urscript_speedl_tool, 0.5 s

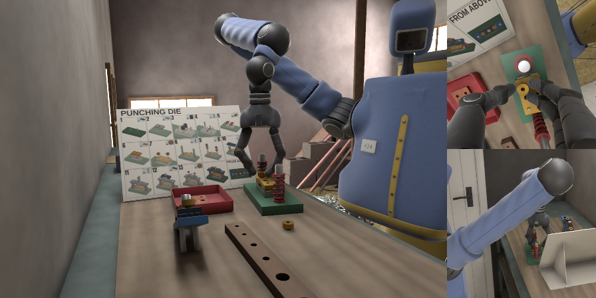R 97 187 833, 0 100 0, 98 0 -19, 22, tips 0 -23 176, 15 22 178, -15 21 177. Camera 281, 0 15 99, 100 3 0

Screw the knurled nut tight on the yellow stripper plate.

speedl(in_tool([-0.003, 0.001, 0.004, 0.00, -0.01, -1.08]), a=5)
rq_move(255)
set_thumb([0.000, 0.015, -0.003])
set_index([0.000, -0.014, 0.000])
set_middle([0.000, -0.011, 0.000])
